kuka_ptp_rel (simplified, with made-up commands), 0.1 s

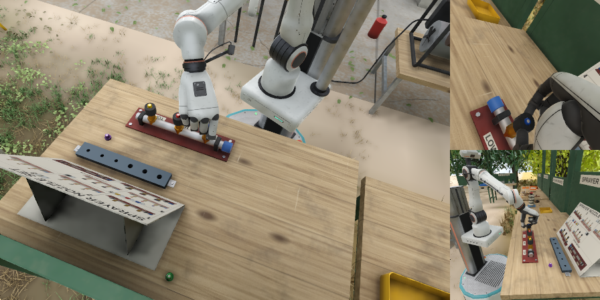R joints 15 2 113 23 68 -107, 544 6 90, -1 1 -100, 61 80 0, 15, tips 24 41 155, 25 89 155, 9 64 89, -14 61 80, -31 59 72. Torso joints 399. Camera 946 340 767, -47 -29 -83, -64 76 9

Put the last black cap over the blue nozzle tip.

PTP_REL {A1 -1.05, A2 -2.25, A3 2.41, A4 0.10, A5 -5.80, A6 9.49}
GRIP(0.2)
